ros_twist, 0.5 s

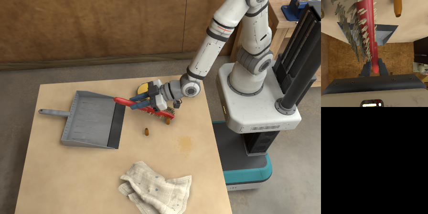R 566 172 146, 93 3 -36, -4 100 -4, 22. Camera 521 801 1014, -5 -57 -82, -100 9 0

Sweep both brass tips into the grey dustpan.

twist: {linear: {x: -0.011, y: -0.012, z: 0.016}, angular: {x: 0.00, y: 0.01, z: 0.04}}
gripper: {position: 0.000}
